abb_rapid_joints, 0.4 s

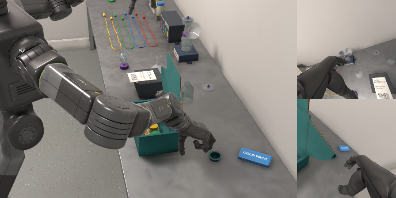R joints 14 93 -41 118 40 -45 72, 376 -461 132, 0 1 -100, 94 -34 0, 60, tips 15 10 125, 24 84 125, 6 84 125, -10 40 66, -22 39 60. L joints 73 18 -42 82 36 -99 36, 602 128 356, 0 0 -100, -100 0 0, 96, tips 15 12 123, 24 -105 124, 6 -106 125, -10 -40 66, -21 -39 60. Torso joints 372. Base. Camera -338 -1174 1009, 49 66 -57, 80 -60 0
T_ROB_R: MoveAbsJ [14.1,93.1,-41.3,117.5,40.2,-45.0,72.1], vmax, fine, tool0;
T_ROB_R: g_MoveTo 59.7;
T_ROB_R: Set_thumb [15.2,9.6,124.6];
T_ROB_R: Set_index [23.7,84.2,125.5];
T_ROB_R: Set_middle [6.3,84.4,125.2];
T_ROB_R: Set_ring [-10.1,39.9,66.4];
T_ROB_R: Set_little [-21.6,39.4,59.5];
T_ROB_L: MoveAbsJ [73.2,18.3,-41.9,81.8,36.1,-98.9,36.4], vmax, fine, tool0;
T_ROB_L: g_MoveTo 96.0;
T_ROB_L: Set_thumb [15.1,12.3,123.0];
T_ROB_L: Set_index [23.9,-105.4,124.4];
T_ROB_L: Set_middle [5.9,-106.2,125.3];
T_ROB_L: Set_ring [-9.7,-39.9,66.1];
T_ROB_L: Set_little [-21.0,-38.8,60.1];
Set_torso [371.5];
Set_base [0.0,0.0,0.0];

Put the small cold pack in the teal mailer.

T_ROB_R: MoveAbsJ [14.2,93.8,-41.4,119.0,39.4,-45.7,73.4], vmax, fine, tool0;
T_ROB_R: g_MoveTo 60.2;
T_ROB_R: Set_thumb [15.4,9.4,124.6];
T_ROB_R: Set_index [23.8,84.0,125.5];
T_ROB_R: Set_middle [6.3,84.5,125.5];
T_ROB_R: Set_ring [-10.1,39.9,66.5];
T_ROB_R: Set_little [-21.2,39.7,58.8];
T_ROB_L: MoveAbsJ [72.7,19.3,-41.3,83.3,36.6,-99.4,36.4], vmax, fine, tool0;
T_ROB_L: Set_thumb [15.1,12.0,123.1];
T_ROB_L: Set_index [23.5,-105.5,124.3];
T_ROB_L: Set_middle [5.5,-106.2,125.3];
T_ROB_L: Set_ring [-9.9,-40.0,66.5];
T_ROB_L: Set_little [-20.7,-38.8,60.0];
Set_base [48.3,-59.0,4.2];
